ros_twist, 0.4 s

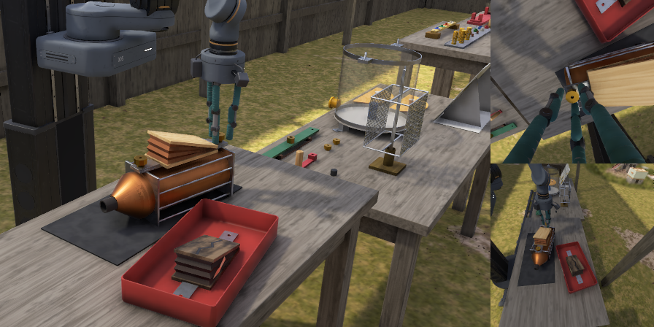R 467 -76 143, 0 0 -100, 11 -99 0, 36. Base. Camera 994 -1246 638, -33 85 -40, 92 39 6

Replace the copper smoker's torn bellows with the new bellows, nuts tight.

twist: {linear: {x: 0.000, y: 0.001, z: 0.000}, angular: {x: 0.00, y: 0.01, z: 2.22}}
gripper: {position: 0.036}
cmd_vel: {linear: {x: 0.000, y: 0.000}, angular: {z: 0.000}}
